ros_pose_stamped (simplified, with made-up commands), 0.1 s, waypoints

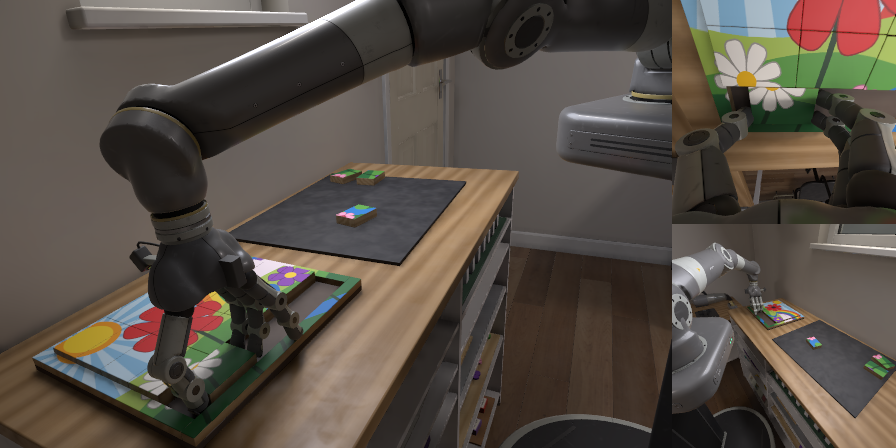R 168 737 36, -4 -8 -100, 46 -89 5, 76, tips 0 -52 176, 30 46 178, 0 47 178, -30 95 177. Base. Camera -305 838 385, 81 -46 -36, -52 -85 -8
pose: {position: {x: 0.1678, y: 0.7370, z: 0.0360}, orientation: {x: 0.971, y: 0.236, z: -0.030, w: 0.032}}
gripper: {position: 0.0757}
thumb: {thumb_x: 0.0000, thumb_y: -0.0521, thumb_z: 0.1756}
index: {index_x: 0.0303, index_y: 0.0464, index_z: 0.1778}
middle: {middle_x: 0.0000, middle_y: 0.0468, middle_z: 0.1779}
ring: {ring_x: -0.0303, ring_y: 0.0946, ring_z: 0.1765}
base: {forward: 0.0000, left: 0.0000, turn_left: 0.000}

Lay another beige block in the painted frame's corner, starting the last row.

pose: {position: {x: 0.1687, y: 0.7367, z: 0.0373}, orientation: {x: 0.971, y: 0.237, z: -0.036, w: 0.020}}
gripper: {position: 0.0631}
thumb: {thumb_x: 0.0000, thumb_y: -0.0532, thumb_z: 0.1756}
index: {index_x: 0.0303, index_y: 0.0475, index_z: 0.1778}
middle: {middle_x: 0.0000, middle_y: 0.0479, middle_z: 0.1779}
ring: {ring_x: -0.0303, ring_y: 0.0943, ring_z: 0.1767}
base: {forward: 0.0007, left: 0.0000, turn_left: -0.001}
